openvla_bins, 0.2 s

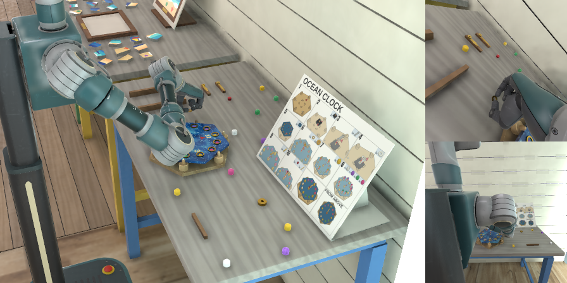R -76 -101 2011, 1 84 54, 85 -29 44, 2, tips 18 34 106, 18 59 108, 6 44 67, -10 40 60, -21 40 54. Base. Camera 1049, 0 -83 -55

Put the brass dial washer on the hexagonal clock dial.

129 130 98 128 128 128 0 128 126 129 128 128 128 128 129 128 128 129 128 128 129 128 128 128 128
